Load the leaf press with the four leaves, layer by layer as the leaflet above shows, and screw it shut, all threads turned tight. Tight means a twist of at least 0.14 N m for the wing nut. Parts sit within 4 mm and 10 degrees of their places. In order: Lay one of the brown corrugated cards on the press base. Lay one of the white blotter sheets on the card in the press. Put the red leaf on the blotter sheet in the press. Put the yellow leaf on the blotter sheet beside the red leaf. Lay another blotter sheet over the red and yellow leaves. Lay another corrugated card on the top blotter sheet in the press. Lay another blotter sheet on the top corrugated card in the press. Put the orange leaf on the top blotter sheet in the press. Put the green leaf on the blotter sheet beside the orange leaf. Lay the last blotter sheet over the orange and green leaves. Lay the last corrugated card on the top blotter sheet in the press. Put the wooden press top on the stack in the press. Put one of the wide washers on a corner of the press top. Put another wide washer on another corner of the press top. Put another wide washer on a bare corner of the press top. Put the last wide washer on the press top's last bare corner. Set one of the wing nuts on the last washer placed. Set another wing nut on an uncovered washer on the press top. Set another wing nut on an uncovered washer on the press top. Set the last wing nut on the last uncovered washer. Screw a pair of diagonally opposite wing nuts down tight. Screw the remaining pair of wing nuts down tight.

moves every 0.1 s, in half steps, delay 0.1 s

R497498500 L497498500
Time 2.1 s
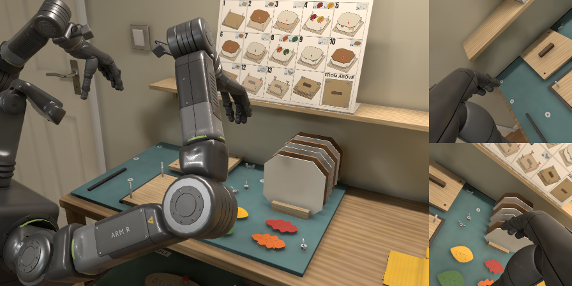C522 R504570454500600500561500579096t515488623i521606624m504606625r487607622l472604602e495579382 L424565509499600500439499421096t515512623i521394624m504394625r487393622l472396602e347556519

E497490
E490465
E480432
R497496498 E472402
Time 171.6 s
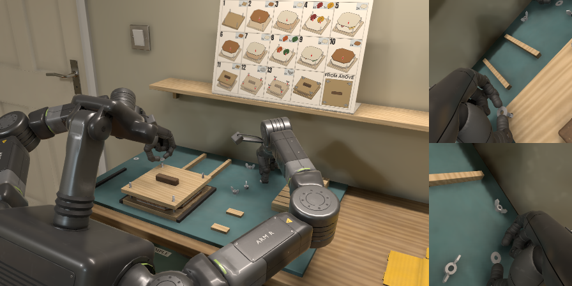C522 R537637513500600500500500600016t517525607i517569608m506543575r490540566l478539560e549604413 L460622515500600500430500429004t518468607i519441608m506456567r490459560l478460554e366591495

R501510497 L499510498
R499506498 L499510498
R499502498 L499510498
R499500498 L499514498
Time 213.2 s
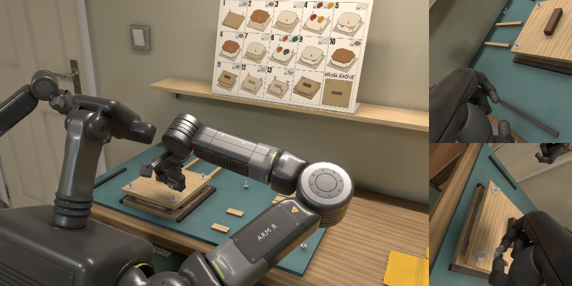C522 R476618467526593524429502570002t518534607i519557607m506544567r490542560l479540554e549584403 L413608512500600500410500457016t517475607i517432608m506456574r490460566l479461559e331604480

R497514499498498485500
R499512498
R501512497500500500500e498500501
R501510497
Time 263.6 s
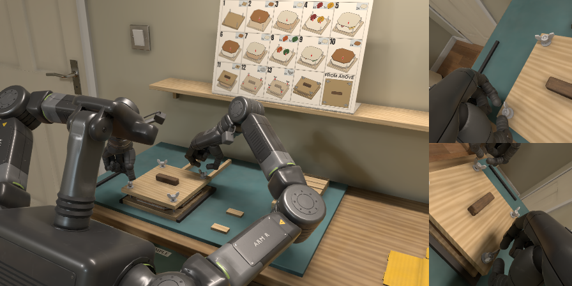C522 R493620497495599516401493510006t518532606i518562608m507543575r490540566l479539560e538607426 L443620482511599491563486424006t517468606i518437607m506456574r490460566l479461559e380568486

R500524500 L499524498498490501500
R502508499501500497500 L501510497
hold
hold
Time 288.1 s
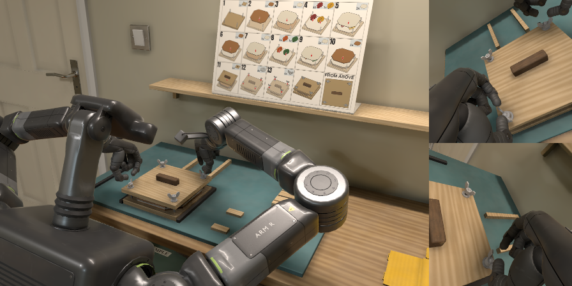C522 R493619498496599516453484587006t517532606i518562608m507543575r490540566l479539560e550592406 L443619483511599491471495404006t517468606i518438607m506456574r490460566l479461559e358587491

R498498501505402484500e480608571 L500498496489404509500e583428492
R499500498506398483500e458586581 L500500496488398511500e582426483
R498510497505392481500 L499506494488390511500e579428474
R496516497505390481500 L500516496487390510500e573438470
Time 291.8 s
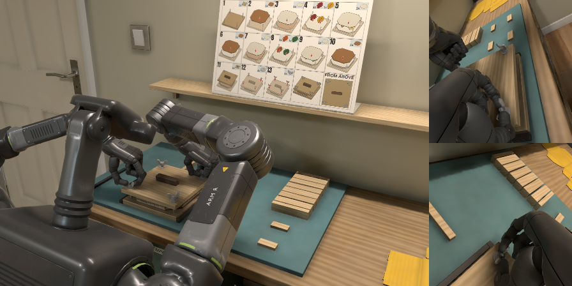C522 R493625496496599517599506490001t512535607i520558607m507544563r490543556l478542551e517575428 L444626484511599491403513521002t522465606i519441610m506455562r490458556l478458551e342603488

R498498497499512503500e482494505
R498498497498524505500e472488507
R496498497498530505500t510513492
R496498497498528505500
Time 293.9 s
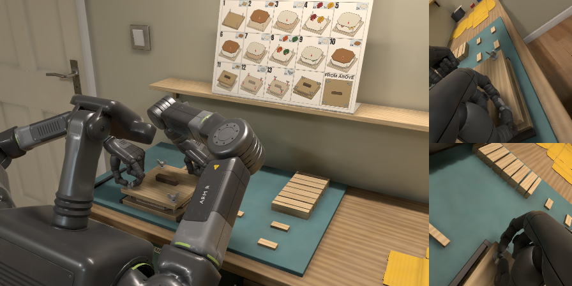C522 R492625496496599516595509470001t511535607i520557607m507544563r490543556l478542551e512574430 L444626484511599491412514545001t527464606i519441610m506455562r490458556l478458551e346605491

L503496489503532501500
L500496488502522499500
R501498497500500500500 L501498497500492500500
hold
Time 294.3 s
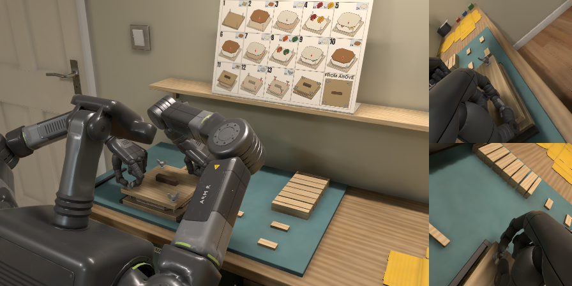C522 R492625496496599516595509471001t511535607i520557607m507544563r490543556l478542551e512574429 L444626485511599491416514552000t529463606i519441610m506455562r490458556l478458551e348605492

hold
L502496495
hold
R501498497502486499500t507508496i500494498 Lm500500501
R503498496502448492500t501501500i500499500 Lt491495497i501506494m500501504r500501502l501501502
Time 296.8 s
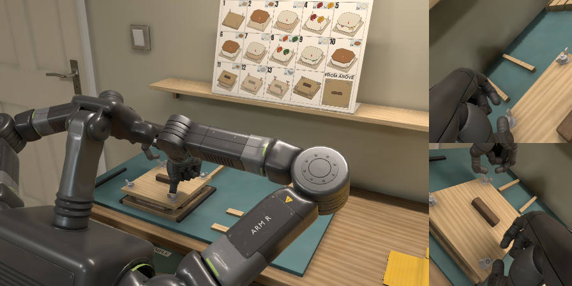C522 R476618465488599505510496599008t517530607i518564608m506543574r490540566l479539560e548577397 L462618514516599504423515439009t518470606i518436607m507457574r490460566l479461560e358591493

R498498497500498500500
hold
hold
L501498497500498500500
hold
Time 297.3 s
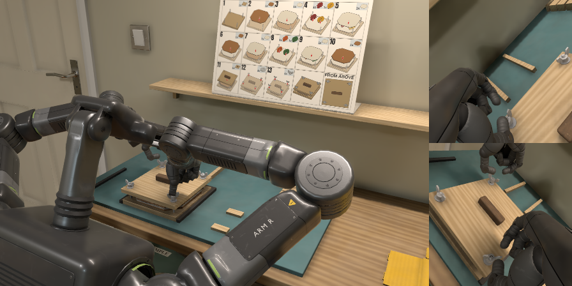C522 R476618465488599504508497600008t517530607i518564608m506543574r490540566l479539560e548577397 L462618514516599504423515439009t518470606i518436607m507457574r490460566l479461560e358591493

hold
hold
R497514499t500501500 L496514500502502499500t500501500
R494530501500502500500t500504499i500497499m500500499r500500499l500500499 L493530504t500498499i500503499m500500499r500500499l500500499
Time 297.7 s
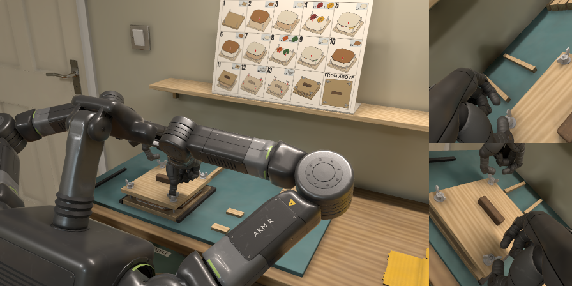C522 R476619465488599505508496600008t517530607i518564608m506543574r490540566l479539560e548577397 L462619514517599504423516439009t518470606i518436607m507457574r490460566l479461560e357592493

R494534501t500501500i500499500m500501500r499500500l501500500 L494532506t500499500i500502500m499500500r501500500l500499500
R498524501498506501500t500503499i500497499m500500499r500500499l500500499 L498520501503506501500t500498499i500502499r500500499
R501510497495536503500t500499500i500500501m500500501r500500501l500500501 L501510497508536502500t501494498i501505498m500500498r500500498l500499498e492512502
R500502496491570505500 L503502496514568504500t500500501i500501500m500499500r499500500l500501500
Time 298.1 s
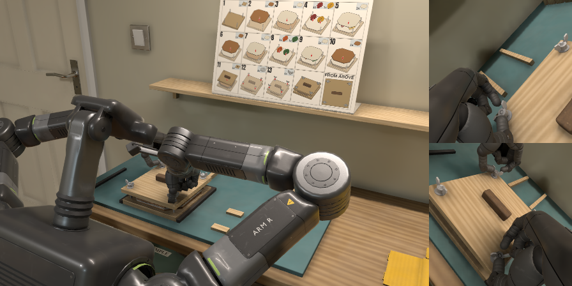C522 R475625465487599504519499598004t517533606i518562607m506543573r490540566l479539559e546578400 L461625515516599505416516448004t518467605i518439606m506457573r490460565l479460559e355595493

R497498495490588503500e432438538 L500496500514584504500i500499501r500500501l500501501e508540514
R498498497488590502500 L502498499514588504500i499498501m500500502
R499496498488594502500r500500499 L502498499516592505500t499502501i500499501
R498498497489598504500e421462542 L503498498518596504500
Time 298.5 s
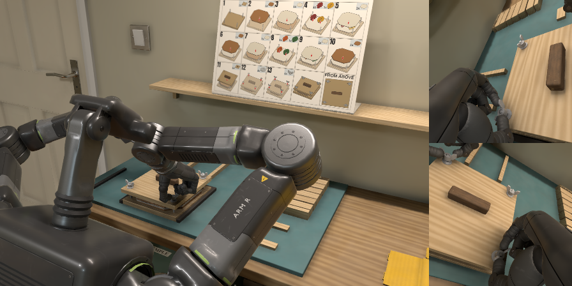C522 R475625465487599504574507567007t516531606i518562608m506543574r490540567l479539560e532566409 L461624515516599505402516508007t518468607i518437608m506457574r490460566l478461560e359603496

R498498497489600504500t501500500 L503498498518598504500
R499498498487600505500 L503498498516598505500
R499498498485600506500t502500500e438492537 L503498496517598506500
R499498498487600505500 L503498494519598505500
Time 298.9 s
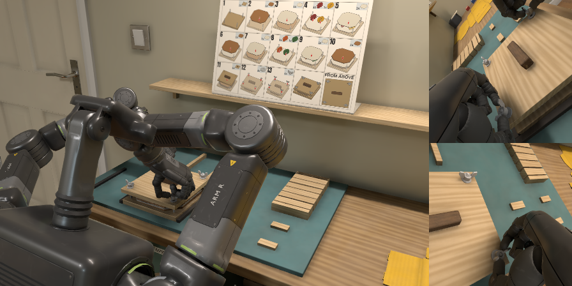C522 R474625465487599505599513500007t516531606i518563608m506543574r490540566l479539560e517562416 L462625515517598504430509571008t518469607i518437608m506457574r490460566l478461560e375606501

R499494498494546501500 L503494496511544503500i500501500
R502492499504460500500 L501492497496460500500t498499499e466496496
R502484499512400498500 L497482499485402497500e408494487
R501474497516382496500 L496472497481384495500t499499499e399486479
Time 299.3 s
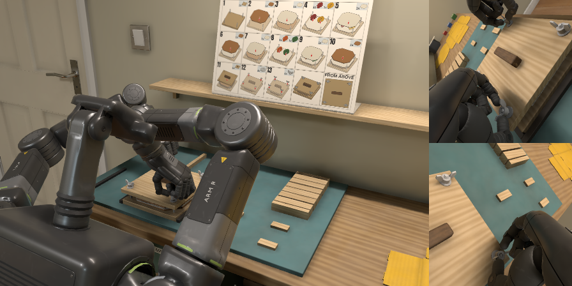C522 R474623465487599504599513512007t518531606i518563608m506543574r490540566l479539560e519562415 L462623515516599505423509563007t516469606i518437608m506457574r490460566l478461560e373604500

R503472496516386496500 L496472497480384493500t501499500
R503478498513396495500e580530455 L499476498483394494500t501500500
R504486500513402495500t499500500e577540457 L499484498484404493500
R503492501513406495500e577552461 L499490498484408493500
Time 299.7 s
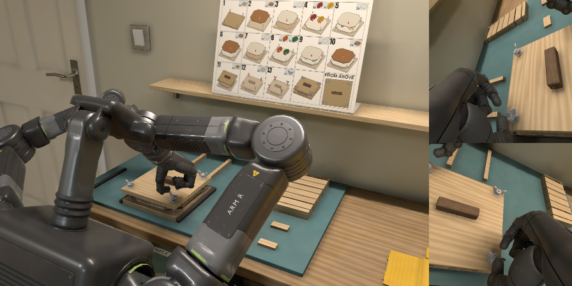C522 R475619465487599504561505579007t518531606i518563608m506543574r490540566l479539560e535567405 L461619515516599505402516489007t517469606i518437608m506457574r490460566l478461560e358599495

R502496499512408498500e574564465 L498494497485408494500
R500498500512408498500 L499498494484406495500
R503498501514404497500 L499498494484404495500
R502498499513402495500 L500498496483402494500
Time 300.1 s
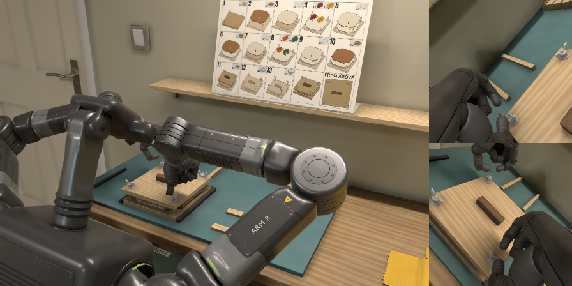C522 R475619465487599504499495600007t517531606i518563608m506543574r490540566l479539560e550581399 L461619515516599505431515429007t517469606i518437608m506457574r490460566l478461560e358591493

R500498500513400495500 L501498497483400494500e565452502
R498498501513400495500e525606525 L501498497484398495500
R498498501514396497500e505640562 L500498496482396496500
R498500501514390497500e481634580 L500498496479390496500e600448490
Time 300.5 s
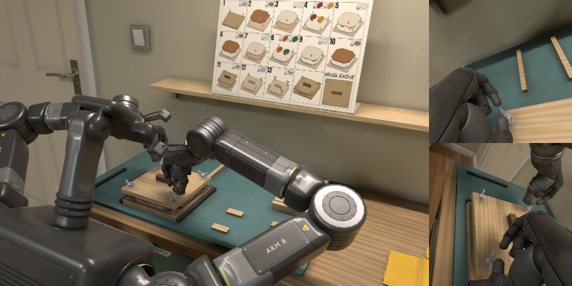C522 R474618466487599504432488573007t517531606i518563608m506543574r490540566l479539560e555603403 L461619515517598505497506400007t517469606i518437608m506457574r490460566l478461560e373581493

R498506501515386494500 L500504496479386496500
R496514497517382493500 L499512494479382496500e608460480
R496522497511410496500 L499522494485410497500e578468479
R496528497506454499500 L498524497493456499500e540486489
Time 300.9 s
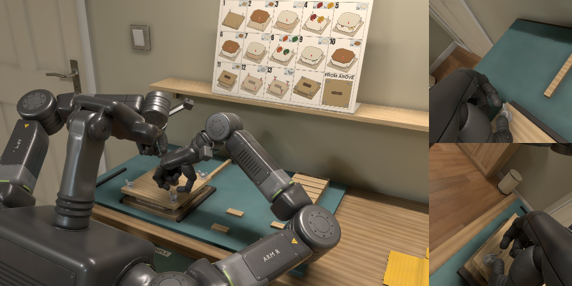C522 R474621466487599504401487504007t517531606i518563608m506543574r490540566l479539560e547617417 L461621514517598505567493426007t517469606i518437608m506457574r490460566l478461560e391572489

R499524498498518501500 L499522498503518501500e490504503
R501510497491576500500 L499512498511576503500
R503500496486606503500 L497500499516606505500
R501496497487610505500 L497496499519610505500
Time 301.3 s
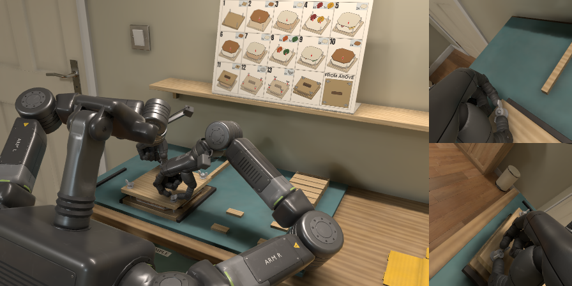C522 R475625466488599504410487543007t517531606i518563608m506543574r490540566l479539560e553616410 L461624514517598504533499406007t518469606i518437609m506457574r490460566l478461560e382575491

R499498498500496500500i500499499 L499498498500496500500i500501499e507500501
L499498498
Rt501501500
R499498498
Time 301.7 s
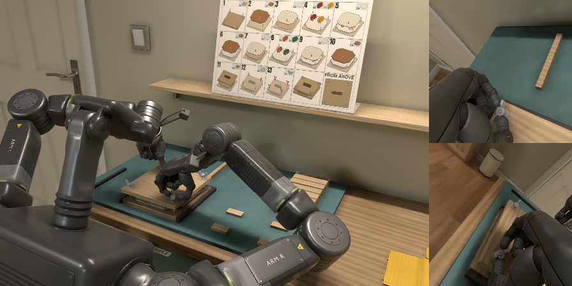C522 R475625466487599503410487541007t517531607i518562608m506543574r490540566l479539560e552616410 L461625515516599505535499406007t517469606i518438608m506457574r490460566l478461560e382575491

hold
hold
R500498500498530501500 L500498500504528500500
R500498500493570504500e521464463 L500498500511570503500
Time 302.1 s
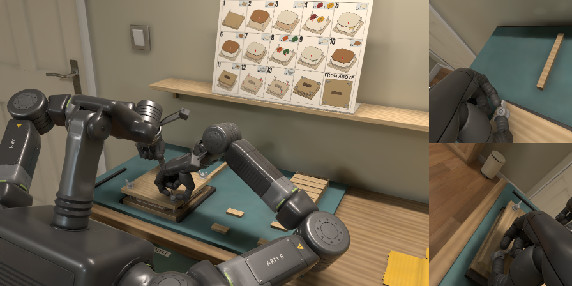C522 R474625466488599504413487547006t518532607i518562608m506543574r490540566l479539560e553616409 L461625515517598505528500404007t517469606i518438608m506457574r490460566l478461560e380575491

R498496497491598505500 L496496497516596505500
R498494497490604506500 L496496497518602504500e411546504
R498496497488602507500 L497498499518604504500
R498496497488600507500 L500496500518600504500
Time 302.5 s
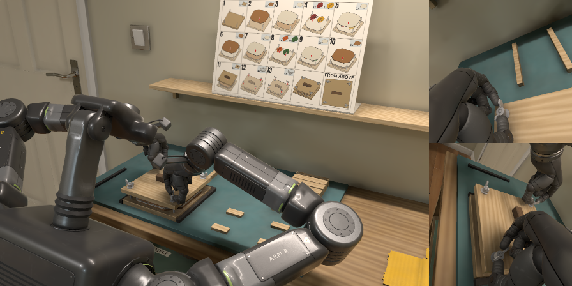C522 R475625466487599505466491594007t517531607i518562608m506543574r490540566l479539560e555603403 L461625515516599504458511410007t518469606i518437608m506457574r490460566l478461560e362584492

R498496497487596505500 L500496500517594502500e444548499
R498496497489592504500t501501499e454426537 L502496499517592502500
R498496497489588504500e445422538 L502496499515588503500
R497496495489588504500 L502496499515586503500i500502499e502550515
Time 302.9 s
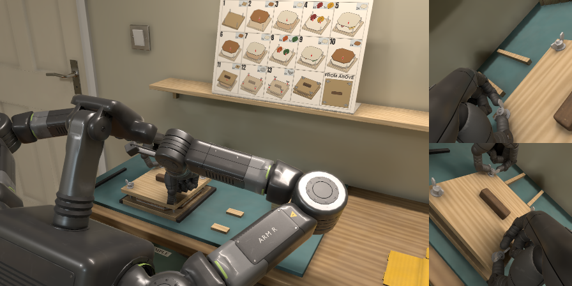C522 R475625465487599506531499595008t517530607i518562608m506543574r490540566l479539560e546588410 L461624515516599504412516456007t518469606i518437608m506457574r490460566l478461560e354592492

R498498497486590503500t502502498e430430539 L502496499515588503500e520572528
R496496497486592503500e421414526 L503496498517592502500e546584536
R498496497486600503500t502502498e413416521 L503498498518598504500t500499500e565570534
R497496495484608504500e408426520 L501498497519606505500
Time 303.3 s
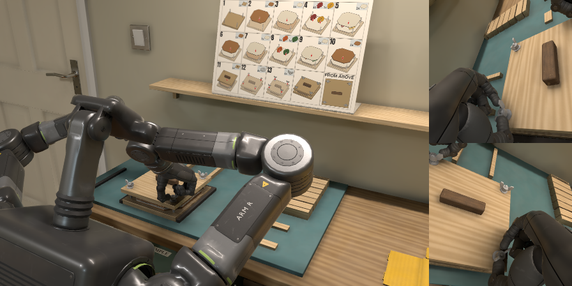C522 R474625465487599506583508555007t517531606i518562608m506543574r490540566l479539560e531572415 L461624515517598504403516521007t518469606i518437608m506457574r490460566l478461560e362607498

R498496497483616507500e410446523 L503498496522614506500
R496496497483622507500e412454520 L504498495524620505500
R496494497487592505500 L502498495516592505500
R499490498497508499500e485486494 L500492496503508501500
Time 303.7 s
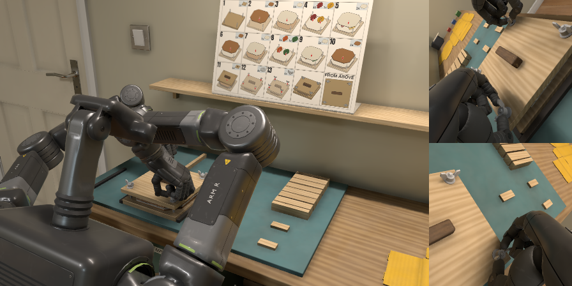C522 R474624465487599506597514480006t517531606i518562608m506543574r490540566l479539560e515562419 L462624515517598504446506584007t518469607i518438608m506457574r490460566l478461560e382607501

R503488496507424496500 L499488498489424497500
R502476495513386495500 L496476500481386495500
R503470496516382496500t500501500 L496468497480382493500i500499500e408486479
R503476498515390494500t499499501e586538461 L499474498481390495500e425474476
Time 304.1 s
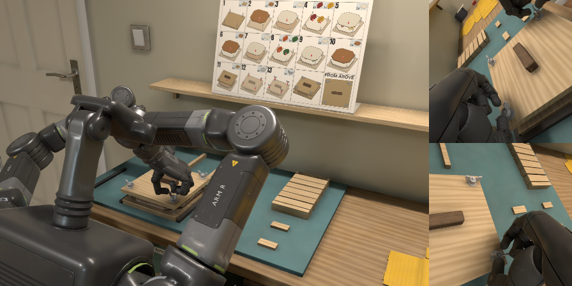C522 R474621465487599505589509545005t518532605i518562608m506543574r490540566l479539560e526563411 L461621515516599504406514532006t518468606i518438607m506457574r490460566l478461560e366607499

R503482501513396495500e585550464 L499480498483396494500e443470477
R501490502511402496500e581558464 L499490498483402494500e464472481
R503492501513404495500e577562461 L498492497483404494500e481466487
R501498497513404495500e573572463 L499498494483402494500
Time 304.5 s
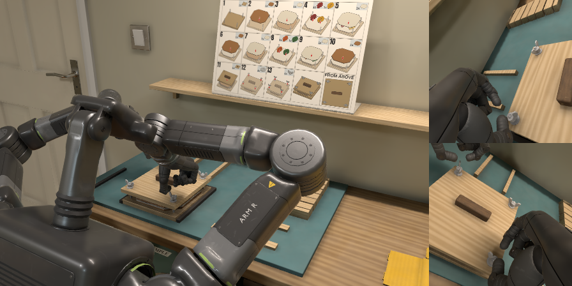C522 R474618465487599505536500593006t518532606i518562608m506543574r490540566l479539560e542574403 L461619515517599504410517461006t518468606i518437608m506457574r490460566l478461560e357600495

R502498499513400495500 L500496496483400494500
R500498500513396495500 L500496496481396495500
R501498502513398495500 L500498496482398496500
R498498501514400497500e526594513 L500498496482400496500e577448502
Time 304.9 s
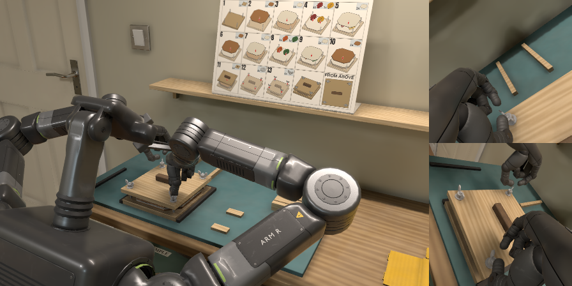C522 R474618466488599505465491593006t518531606i518562608m506543574r490540566l479539560e554591399 L461619515518598504460511409006t518468606i518437608m506457574r490460566l478461560e364592495

R497498499513398495500e507622549 L500498496482396496500e586442498
R497500499513392495500e484620569 L498498497480390497500e598446491
R498508501515384494500 L500506496477386497500e600434478
R497512499517380493500 L500512496477382497500e599426465
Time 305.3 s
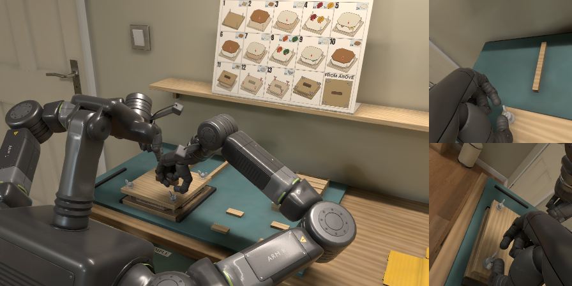C522 R474619466487599505410487541006t518531606i518562608m506543574r490540566l479539560e552612411 L461619514518598504535497407006t518468606i518437608m506457574r490460566l478461560e382579493

R496520497513406495500 L500518496485406497500e576452471
R496526497506450499500 L500524496493452499500e545488491
R499526498498512501500 L499526498503512501500e494510506
R502512499492572502500 L497512499511570503500e446512510
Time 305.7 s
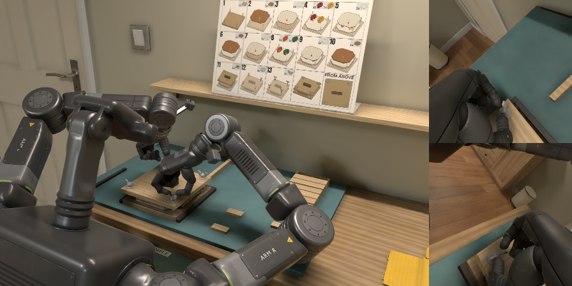C522 R474624466487599505401487505006t518531606i518562608m506543574r490540566l479539560e548618416 L461624514517598505566492426006t518468606i518437608m506457574r490460566l478461560e391574490

R501500497488604502500 L496500497518602504500e415528516
R500494496487610505500 L496492497521610504500
R501498497488606507500 L498498501519608505500t499500500i500501500
R501498497488606507500 L499498503519606505500e406546505
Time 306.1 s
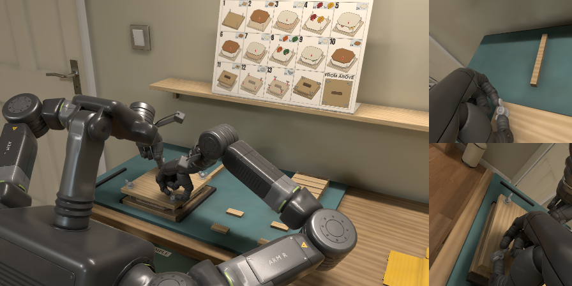C522 R474625466488599505431488572007t517531606i518563608m506543574r490540566l479539560e555610404 L461625514517599504499505400007t518468607i518437608m506457574r490460566l478461560e372580492

R500498496487604505500 L500498500518604504500
R498498497487602505500 L500496500518602504500t499500500i500501500
R498498497489598504500t502501500 L500498500517598502500e439550498
R499496498490586503500 L500496500514584501500i500502500
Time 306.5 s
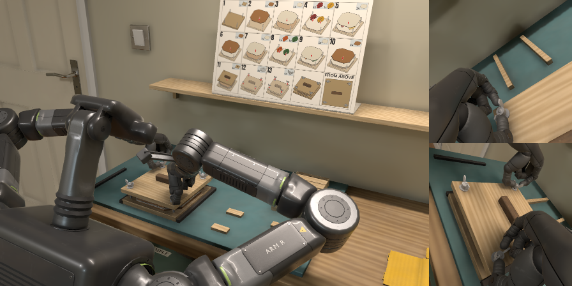C522 R475625465487599505497495600007t516531606i518562608m506543574r490540566l479539560e552597406 L461625515516599504432514428007t517468607i518437608m506457574r490460566l478461560e357590492

R499496498494560501500 L500496500512558500500i500502499
R498496497496540500500e474464519 L502496499507540501500
R498496497496530500500 L502496499505530502500
R499496498496528500500t503502499 L501496497505528502500i500502499
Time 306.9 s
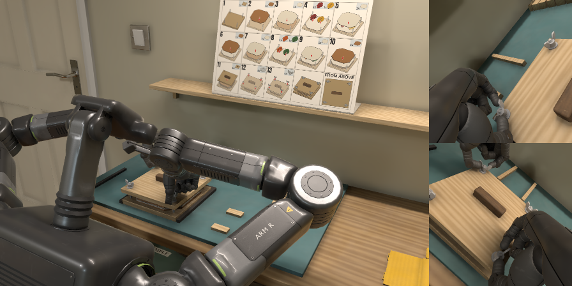C522 R475625465487599505531499595007t517531607i518562608m506543574r490540566l479539560e546589410 L461625515517598504412517456007t517469607i518437608m506457574r490460566l478461560e354594492

R499498498497528502500 L501496497507528501500
R499498498497528502500 L501498497505528502500t500500499
R498498497496528500500 L501496497505528502500
R496496497494536501500e468474520 L501498497505534502500
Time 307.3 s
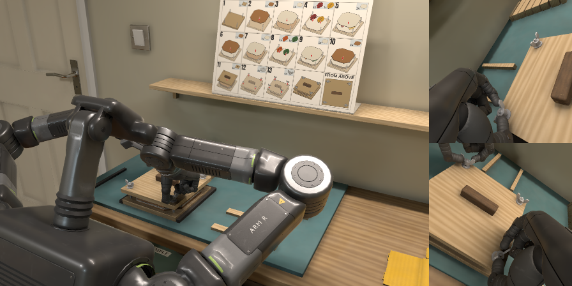C522 R475625465487599506550502587007t518531607i518562608m506543574r490540566l479539560e542586413 L461625515517598505405517475007t517469606i518438608m506457574r490460566l478461560e354597493

R496496497492558502500e448436513 L501496497511558503500t500499500e529550523
R496496497489582504500e427410509 L502496499516580505500e554578534
R496498497486600503500e415418516 L502500499516598505500
R499496498484612504500t501502499e409436522 L501500497519610505500
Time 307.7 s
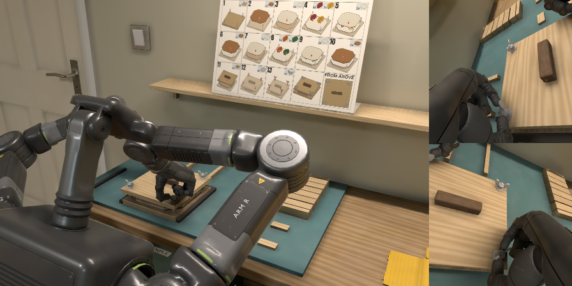C522 R474625465487599505587509548006t518532606i518562608m506543574r490540566l479539560e529571416 L461624515517599504405515528006t518468606i518438608m506457574r490460566l478461560e364608499

R499496498482618505500e413454524 L503498496522618506500
R498496497483620507500e419464520 L503498496522620506500
R499494498492560502500 L502496495511560503500e566500507
R502490499503468498500t500501500 L501492497495468498500
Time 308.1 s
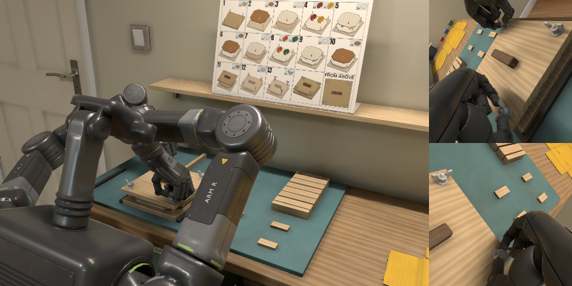C522 R474625465487599505597514479006t518532606i518562608m506543574r490540566l479539560e514563419 L462624515517598504447506584006t518469606i518438607m506457574r490460566l478461560e382608502

R503482496511404496500 L496484500486402496500i500499500
R503472496515382494500 L495472498481382495500e398492482
R503472496515386494500t500499500 L498470497481386495500e411478477
R503478498515392494500t499499500 L499476498483392494500e430474477
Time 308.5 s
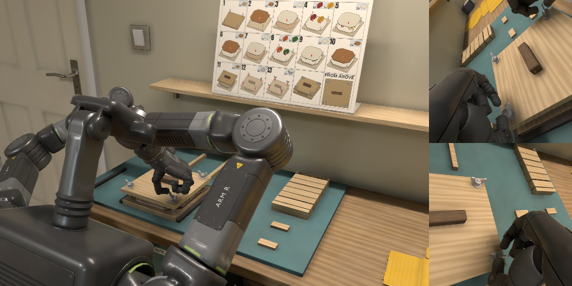C522 R474620465487599505585508552005t518533606i518562608m506543574r490540566l479539560e528564411 L461620515516599504404515525006t517468606i518438608m506457574r490460566l478461560e364607499

R503486501513398495500 L499486498483398494500e452472481
R503492501513402495500 L499490498483402494500
R502494499513404495500 L498492497483404494500
R501500497513402495500 L497498495483402494500
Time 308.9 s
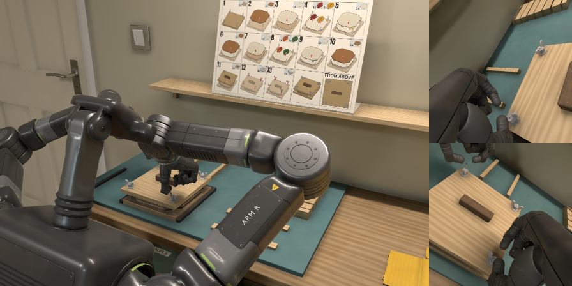C522 R474618465487599505529499596006t518532606i518562608m506543574r490540566l479539560e544576403 L461619515517599504413517454006t517468606i518437608m506457574r490460566l478461560e357601495

R500500500513400495500 L500498496483398494500
R501498502513398495500 L501498497482398496500e554454506
R501498502513398495500 L501496497482398496500
R498498501513398495500e518606529 L500496496482398496500e577444502
